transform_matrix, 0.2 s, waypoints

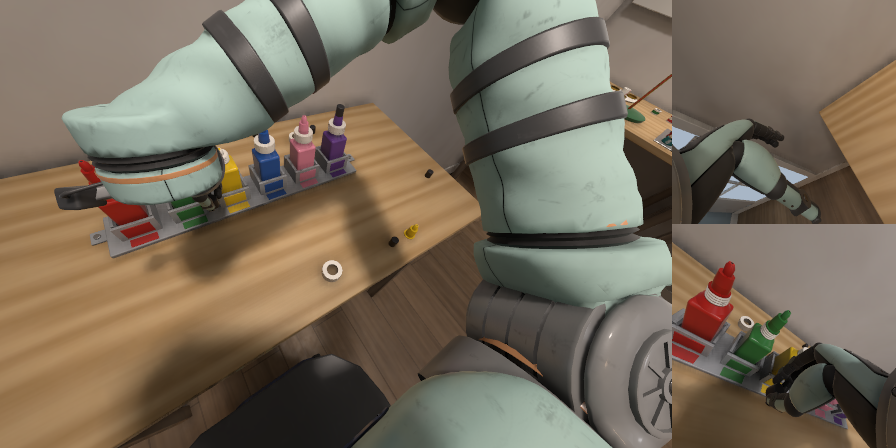R 490 -48 94, 0 1 -100, 94 -35 0, 11, tips 13 25 105, 18 49 105, 3 48 106. L 441 388 284, 0 0 -100, -95 -30 0, 81, tips 13 10 103, 18 -89 104, 3 -90 105. Base. Camera 217 -45 405, 38 -42 -83, -53 -83 17
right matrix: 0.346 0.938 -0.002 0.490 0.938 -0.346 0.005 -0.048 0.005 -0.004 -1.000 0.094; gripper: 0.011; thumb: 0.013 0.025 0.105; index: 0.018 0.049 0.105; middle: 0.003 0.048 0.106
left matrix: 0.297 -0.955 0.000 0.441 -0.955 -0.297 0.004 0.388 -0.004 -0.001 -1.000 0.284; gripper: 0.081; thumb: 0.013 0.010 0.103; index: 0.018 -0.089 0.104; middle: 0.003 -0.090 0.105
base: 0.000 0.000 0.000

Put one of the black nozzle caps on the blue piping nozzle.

right matrix: 0.356 0.935 -0.004 0.524 0.935 -0.356 0.006 -0.104 0.004 -0.006 -1.000 0.160; gripper: 0.000; thumb: 0.013 0.030 0.104; index: 0.018 0.047 0.105; middle: 0.003 0.047 0.105
left matrix: 0.293 -0.956 -0.001 0.441 -0.956 -0.293 0.002 0.388 -0.002 0.000 -1.000 0.284
